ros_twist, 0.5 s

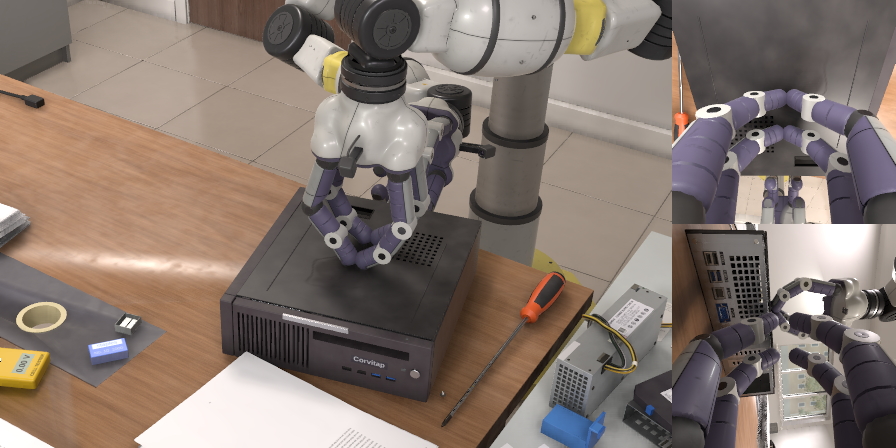R 766 186 111, 94 32 12, -11 -4 99, 14, tips 30 -20 234, 29 20 234, -29 20 234, -29 -19 235. L 942 247 115, 1 0 -100, 32 -95 0, 0, tips 30 14 231, 29 -8 231, -29 -11 231, -29 10 231. Camera 1924 924 930, -67 -50 -55, -61 79 2

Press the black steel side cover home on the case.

right_twist: {linear: {x: 0.000, y: -0.001, z: 0.000}, angular: {x: 0.00, y: 0.00, z: 0.00}}
right_gripper: {position: 0.014}
right_thumb: {thumb_x: 0.000, thumb_y: 0.000, thumb_z: 0.000}
right_index: {index_x: 0.000, index_y: 0.000, index_z: 0.000}
right_middle: {middle_x: 0.000, middle_y: 0.000, middle_z: 0.000}
right_ring: {ring_x: 0.000, ring_y: 0.000, ring_z: 0.000}
left_twist: {linear: {x: -0.001, y: 0.000, z: -0.025}, angular: {x: 0.00, y: 0.01, z: 0.01}}
left_gripper: {position: 0.000}
left_thumb: {thumb_x: 0.000, thumb_y: -0.045, thumb_z: -0.021}
left_index: {index_x: 0.000, index_y: 0.062, index_z: -0.035}
left_middle: {middle_x: 0.000, middle_y: 0.063, middle_z: -0.033}
left_ring: {ring_x: 0.000, ring_y: -0.063, ring_z: -0.033}
